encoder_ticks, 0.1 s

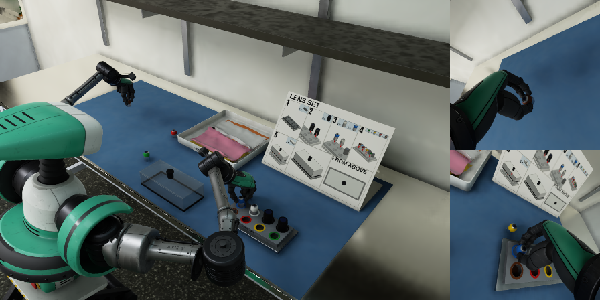R joints 104 68 -88 120 -123 82 -106, 529 -259 59, 5 -1 -100, 94 -34 5, 17, tips 16 30 124, 24 62 126, 6 62 125, -10 43 56, -22 42 50. L joints 89 56 -52 63 51 -77 28, 655 513 119, 4 3 -100, -88 -47 -5, 16, tips 15 -30 124, 25 -59 125, 5 -62 125, -10 -43 56, -22 -42 51. Torso joints 207. Base. Camera -241 -873 906, 62 55 -55, 66 -75 0
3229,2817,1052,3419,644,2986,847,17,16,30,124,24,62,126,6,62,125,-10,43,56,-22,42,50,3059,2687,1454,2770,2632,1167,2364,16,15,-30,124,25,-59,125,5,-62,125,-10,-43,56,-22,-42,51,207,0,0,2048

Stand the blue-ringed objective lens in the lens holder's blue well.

3223,2819,1049,3422,637,2981,851,2,17,41,121,23,56,124,6,56,123,-10,42,56,-22,42,50,3059,2687,1455,2770,2632,1167,2364,1,16,-41,121,23,-54,123,5,-56,123,-10,-43,55,-21,-41,51,207,0,0,2048
